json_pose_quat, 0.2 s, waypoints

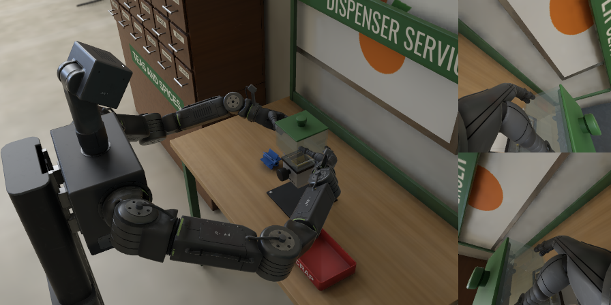R 656 0 1014, -5 100 -1, 89 4 -45, 81, tips 11 -11 103, 20 89 104, 5 91 104, -8 34 55, -18 33 50. L 645 130 1016, 10 -99 -1, -89 -10 45, 81, tips 11 11 103, 20 -89 104, 5 -91 104, -8 -34 56, -18 -33 50. Base. Camera 1 -973 1945, 29 73 -62, 91 -42 -7
{"right": {"position": [0.656, 0.000, 1.014], "rotation": [0.607, -0.596, -0.388, -0.355], "gripper": 0.081, "thumb": [0.011, -0.011, 0.103], "index": [0.020, 0.089, 0.104], "middle": [0.005, 0.091, 0.104], "ring": [-0.008, 0.034, 0.055], "little": [-0.018, 0.033, 0.050]}, "left": {"position": [0.645, 0.130, 1.016], "rotation": [0.578, 0.624, -0.343, 0.399], "gripper": 0.081, "thumb": [0.011, 0.011, 0.103], "index": [0.020, -0.089, 0.104], "middle": [0.005, -0.091, 0.104], "ring": [-0.008, -0.034, 0.056], "little": [-0.018, -0.033, 0.050]}, "base": [0.000, 0.000, 0.000]}

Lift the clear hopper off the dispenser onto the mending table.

{"right": {"position": [0.654, 0.007, 1.034], "rotation": [0.611, -0.592, -0.390, -0.353], "thumb": [0.013, -0.010, 0.103], "middle": [0.005, 0.090, 0.105], "ring": [-0.008, 0.033, 0.056], "little": [-0.018, 0.033, 0.051]}, "left": {"position": [0.644, 0.124, 1.034], "rotation": [0.582, 0.620, -0.345, 0.398], "thumb": [0.013, 0.010, 0.103], "middle": [0.005, -0.090, 0.105], "little": [-0.018, -0.033, 0.051]}, "base": [0.000, 0.000, 0.001]}
